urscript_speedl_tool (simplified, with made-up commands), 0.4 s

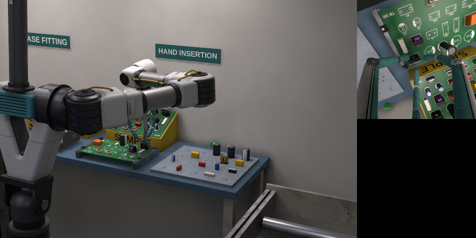R -143 719 2050, -5 97 23, -23 -23 95, 39, tips 0 -26 199, 22 13 199, -23 13 199. Base. Camera 1604, 0 30 95, 100 0 0

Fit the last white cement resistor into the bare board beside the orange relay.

speedl(in_tool([-0.037, -0.040, -0.012, -0.03, -0.07, -0.02]), a=5)
rq_move(205)
set_thumb([0.000, 0.008, -0.001])
set_index([-0.010, -0.005, -0.001])
set_middle([0.007, -0.005, -0.001])
set_base([0.000, 0.000, 0.000])
